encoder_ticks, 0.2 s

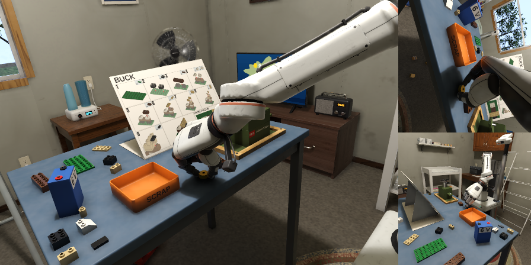R joints -43 1 115 -65 48 24, 545 268 21, 25 -43 -87, 87 50 0, 9, tips 21 45 176, 22 87 178, 10 64 89, -14 61 79, -31 59 72. Torso joints 251. Base. Camera 57 679 398, 71 -60 -37, -67 -74 -9
1557,2059,3357,1310,2597,2322,9,21,45,176,22,87,178,10,64,89,-14,61,79,-31,59,72,251,0,0,2048

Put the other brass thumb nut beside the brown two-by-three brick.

1557,2058,3357,1311,2597,2322,0,21,47,176,22,85,178,10,64,89,-15,61,79,-31,59,73,251,0,0,2048
